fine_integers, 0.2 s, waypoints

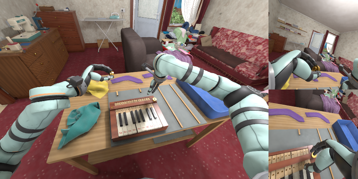R 533 -203 163, -16 41 -90, 60 -68 -42, 37, tips 12 15 105, 20 64 106, 5 64 105. L 508 2 325, 25 -91 -34, -95 -17 -25, 17, tips 13 -24 104, 17 -54 104, 2 -54 105. Base. Head -12 33. Camera 173 -19 547, 70 -17 -69, -20 -98 4
53253,-20307,16324,-25296,-9055,121,3660,1247,1486,10472,1984,6426,10560,516,6385,10511,50757,173,32458,15487,-15534,13317,1749,1313,-2386,10397,1698,-5398,10431,213,-5392,10507,0,0,0,-2090,5837

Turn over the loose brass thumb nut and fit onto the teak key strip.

53137,-18281,18658,-23073,-7765,146,3703,1263,1482,10472,1980,6398,10556,513,6400,10507,50753,161,32464,15490,-15537,13315,305,1328,-2953,10265,1690,-5158,10362,251,-5066,10386,1,-1,0,-2072,5843
